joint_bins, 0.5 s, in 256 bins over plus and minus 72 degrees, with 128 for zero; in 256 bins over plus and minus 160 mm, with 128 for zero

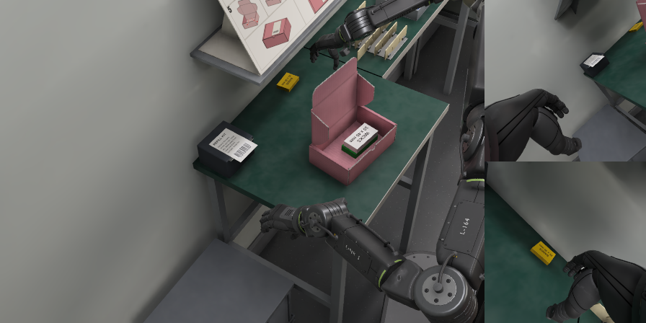R joints 38 67 -64 95 31 -44 65, 524 -401 877, 4 -1 -100, 96 -27 4, 60, tips 13 3 104, 17 75 106, 3 76 106, -11 76 102, -23 77 91. L joints 15 76 -36 121 45 -37 32, 472 289 972, 16 -6 -98, -92 34 -17, 44, tips 13 -11 105, 17 -68 105, 4 -68 105, -11 -68 102, -23 -69 92. Torso joints 811. Base. Camera 218 1119 2234, 24 -60 -76, -95 -29 -8

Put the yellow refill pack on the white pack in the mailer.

143 99 123 89 132 132 114 191 128 128 128 128 128 128 128 128 128 128 128 128 128 128 128 128 128 128 129 127 128 129 140 128 128 128 128 128 128 128 128 128 128 128 128 128 128 128 128 128 128 128
